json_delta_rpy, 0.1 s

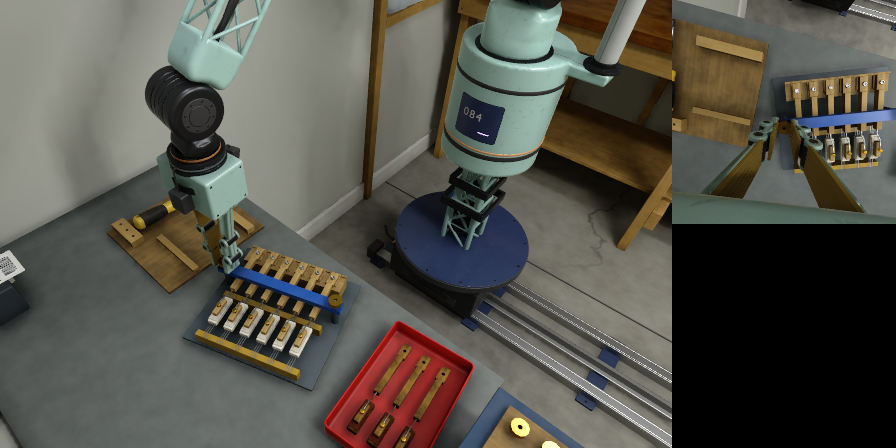R 912 -123 93, 0 0 -100, -9 100 0, 23. Base. Camera 1207 422 785, -53 -46 -72, -66 75 1

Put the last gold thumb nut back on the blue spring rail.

{"arm": {"rotation": {"roll": 0.0, "pitch": -0.1, "yaw": -0.2}, "grip": 0.08}}
